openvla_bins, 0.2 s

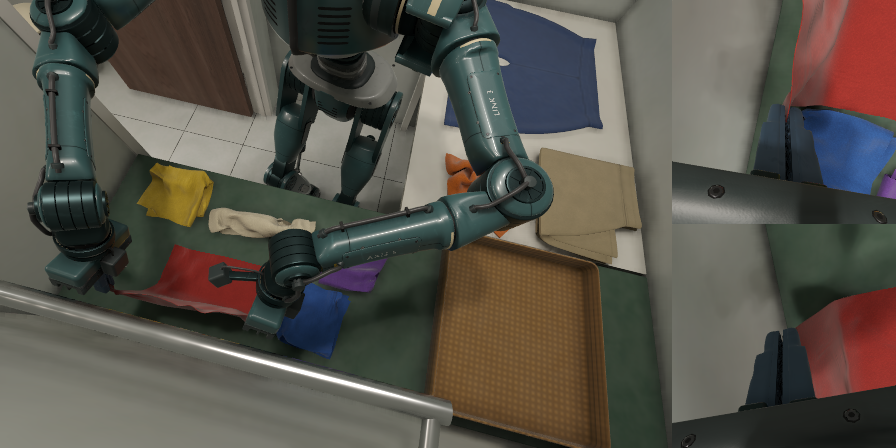R -412 106 546, -34 63 70, 19 -69 70, 2. L -134 169 543, -38 60 70, 19 -69 70, 2. Base. Camera 1530, 5 -36 -93

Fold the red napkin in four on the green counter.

124 145 140 118 128 126 0 124 146 140 119 126 130 1 128 128 128
